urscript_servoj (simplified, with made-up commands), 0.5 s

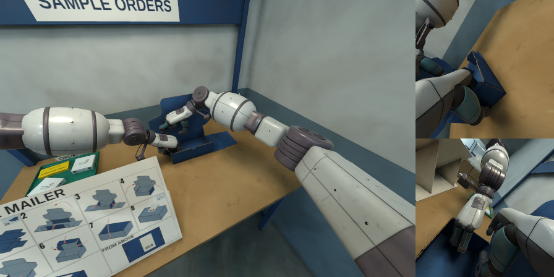R joints 101 10 -73 62 114 -65 -75, 797 217 109, 6 30 -95, -38 89 26, 27, tips 24 25 134, 25 92 135, 8 54 93. L joints 127 58 -122 109 68 -26 -6, 738 235 27, 31 15 -94, -45 89 0, 3, tips 21 -48 151, 30 -71 153, 6 -72 153. Torso joints 425. Base. Head 3 40. Camera 225 5 567, 77 4 -64, 5 -100 0
right: servoj([1.7709, 0.1670, -1.2781, 1.0828, 1.9905, -1.1325, -1.3096])
right: rq_move(197)
right: set_thumb([0.024, 0.025, 0.134])
right: set_index([0.025, 0.092, 0.135])
right: set_middle([0.008, 0.054, 0.093])
left: servoj([2.2177, 1.0096, -2.1293, 1.9022, 1.1916, -0.4458, -0.1035])
left: rq_move(248)
left: set_thumb([0.021, -0.048, 0.151])
left: set_index([0.030, -0.071, 0.153])
left: set_middle([0.006, -0.072, 0.153])
set_torso([0.425])
set_base([0.000, 0.000, 0.0000])
set_head([0.0513, 0.6984])

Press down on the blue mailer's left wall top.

right: servoj([1.7652, 0.1588, -1.3010, 1.0787, 1.9949, -1.1060, -1.3168])
right: rq_move(196)
left: servoj([2.2144, 1.0086, -2.1295, 1.9010, 1.1857, -0.4445, -0.1007])
left: rq_move(255)
left: set_thumb([0.024, -0.060, 0.147])
left: set_index([0.029, -0.063, 0.149])
left: set_middle([0.006, -0.066, 0.150])
set_base([0.000, 0.000, -0.0004])
